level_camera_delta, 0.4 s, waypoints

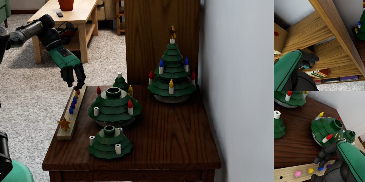R -228 538 1233, 1 100 1, 78 0 -63, 22, tips 15 28 124, 24 66 125, 7 66 125, -10 41 66, -21 39 60. L -219 282 1461, 0 100 0, -93 0 -36, 96, tips 15 12 123, 21 -106 124, 4 -106 125, -13 -107 122, -28 -104 102. Camera 605, -1 42 91, 100 3 0

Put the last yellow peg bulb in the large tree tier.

R503535499500501500501t500500500i500500500m500500500r500500499l500500500 L500500500
